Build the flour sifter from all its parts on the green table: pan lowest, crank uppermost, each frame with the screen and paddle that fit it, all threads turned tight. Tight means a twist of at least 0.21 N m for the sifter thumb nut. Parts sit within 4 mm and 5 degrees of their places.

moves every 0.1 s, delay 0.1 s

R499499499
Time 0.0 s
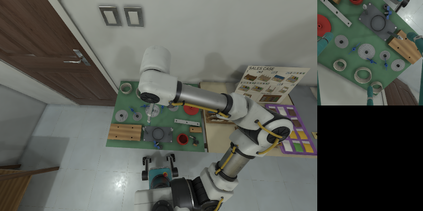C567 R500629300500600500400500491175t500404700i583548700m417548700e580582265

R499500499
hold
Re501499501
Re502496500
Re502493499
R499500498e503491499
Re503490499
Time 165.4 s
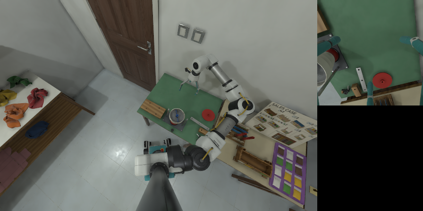C567 R567704376500600500598500519148t500420699i570540700m431540700e619643305

B493497496
B481492488
B467487480
B455483473
B447480468
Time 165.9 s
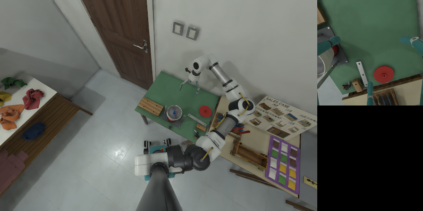C567 R569704376500600500598500519148t500420699i570540700m431540700e619643307

B442479464
B441479463
B444481465
B451483470
B461486476
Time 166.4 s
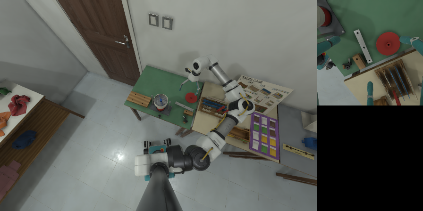C567 R567704376500600500598500519148t500420699i570540700m431540700e616644309

B474490483
B488496492
hold
hold
hold
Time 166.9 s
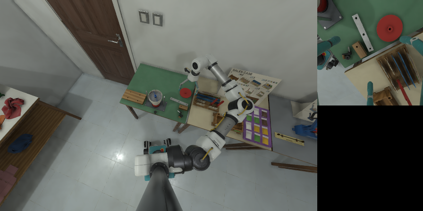C567 R566704376500600500598500519148t500420699i570540700m431540700e617643305

R501498497
hold
hold
hold
hold
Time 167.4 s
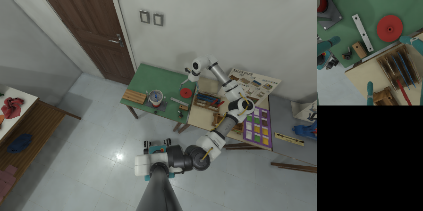C567 R567704376500600500598500519148t500420699i570540700m431540700e619643305

hold
R503515507
R508533516
R512552526
R515562531
R516566533
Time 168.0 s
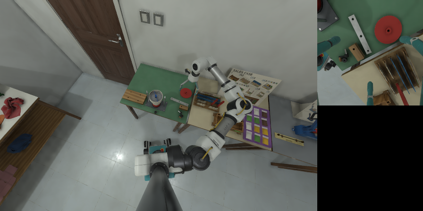C567 R570712381500600499598500519148t500420699i570540700m431540700e618647306

R517568534
R516568534
R516566533
R513555527
R510541520
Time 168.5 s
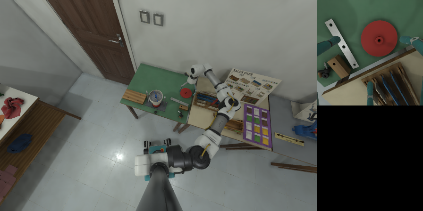C567 R576740394500600499598501519148t500420699i570540700m431540700e611658313

R506525512
R503514506
R501506503
hold
hold
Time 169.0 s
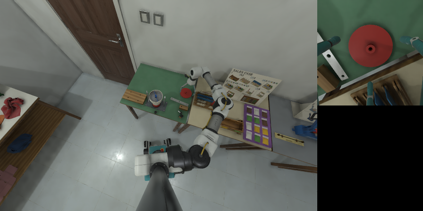C567 R579752400500600499598500519148t500420699i570540700m431540700e606664316

hold
R499514499
R498529499
R498539499
R499535500
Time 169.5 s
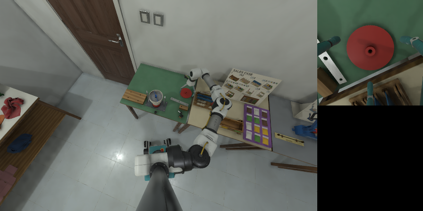C567 R579758401500600500598500519148t500420699i570540700m431540700e605665317

R499525499
R499515499
R499507499
hold
hold
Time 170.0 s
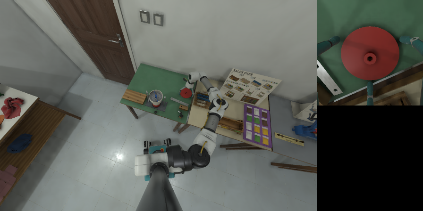C567 R579767401500600500598500519148t500420699i570540700m431540700e603671317

hold
Rt500503500i498499500m502499500
Rt500509500i493497500m507496500
Rt500512500i490495500m510494500
Rt500511500i490494500m510494500
Rt500501500i497498500m499500500
Rt500510501i487492501m513492501
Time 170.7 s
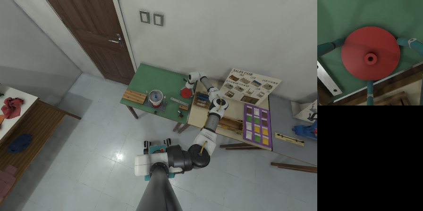C567 R579767401500600500598500519131t500430699i562536699m437537699e603671317

Rt500522501i473484501m528483501
Rt500533499i461477498m541477498
R498496498i460477498
R491483495t500530499e502490500
R481465491i459477498
R466448486t500528499m540477497
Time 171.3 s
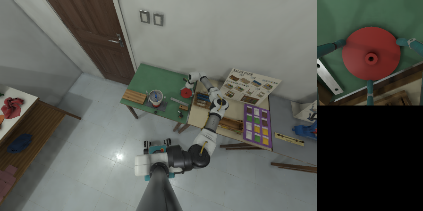C567 R578765400500600500598500519126t500434699i561536700m439536700e603670317

R455441481
R447440478
R444440477i460478498
R442440476
R442440476i461478498m539479498
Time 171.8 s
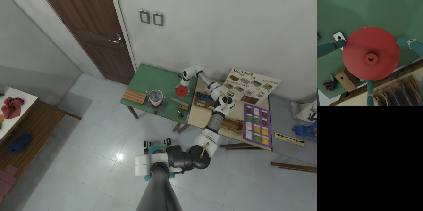C567 R560742393500600501598500519126t500434699i561536700m439536700e606659317

R442441476
R443441476
R442442476t500526500i462479499m538479498
R442441476e477473512
R442441476
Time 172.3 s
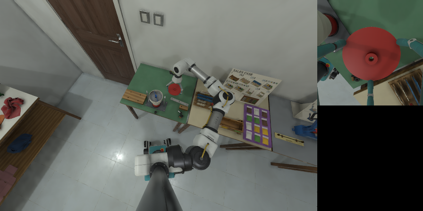C567 R537719384500600500598500519126t500434699i561536700m439536700e601650320

R442441476t500527500i459478498m540478498
R443441476
R442442476
R441443476
R441450475
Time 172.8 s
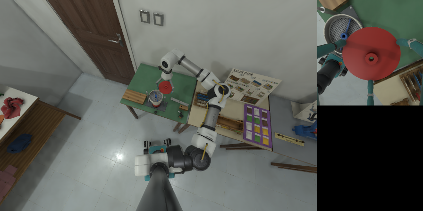C567 R514695375500600500598500519126t500434699i561536700m439536700e588638326

R445478477t500528499i458479497m541478497
R454513480
R469548487i459479498m540479498e488521508
R484566493t500527500i460479498m539480498e499529506
R495563497
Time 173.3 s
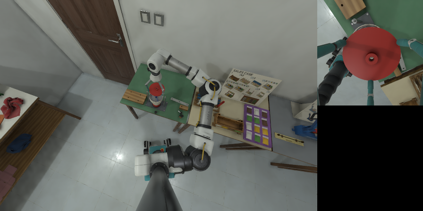C567 R496695368501600500598500519126t500434699i561537700m439537700e576634330

R499551497t500525500i461480498m538480498
R500532498
R499519498
R499508499
hold
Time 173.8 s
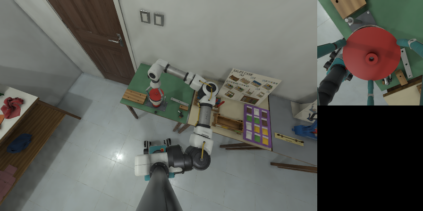C567 R495713367500600500598500519126t500434699i561537700m439537700e576643331

hold
Ri461481499m538481498
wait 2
R498506498501500502500i460480498m539481498
R496514498501500503500t500526500i459480498m540480498
R496518498501500503500
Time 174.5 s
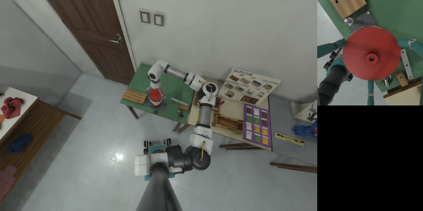C567 R495714367499600500598501519126t500434699i561537700m440537700e577644331

R497516499
R498511499
R499507499
R499503499
hold
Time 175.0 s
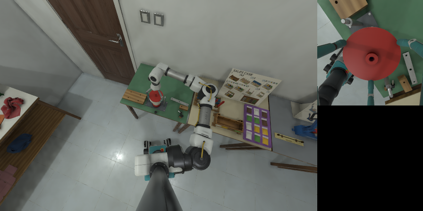C567 R494720367497600501598503519126t500435699i561537700m440537700e578648331

hold
Rt500521500i464484500m535483500
R499500499t500509503i478490503m522489503
Rt500490504i500500504m499500504
Rt500480502i517508501m482508501
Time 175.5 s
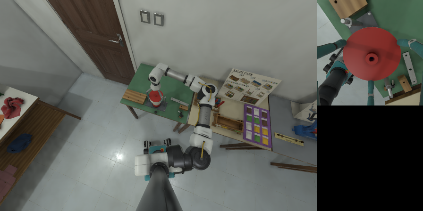C567 R494720367497600501598502519128t500433701i562538701m439538701e578648331

Rt500474498i516507499m483508499
Rt500481497i517508497m483508497
Rm492504498
Rt500497499
hold
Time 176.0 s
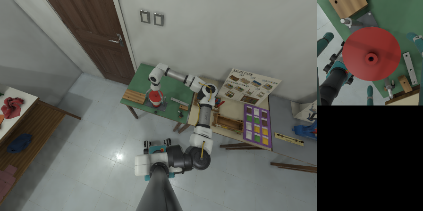C567 R494721367497600501598503519175t500404700i583548700m417548700e578648331

R501488498t500505500i495497500m504497500
R505470497t500511500i490494500m509495500
R519459494501495500500t500512500i491495500m509495500
R540463488501487500500t500511499i491495499m509495499
R560479483500478499500t500512500i491495500m509495500
R573497482500471499500t500512500i491494500m509495500
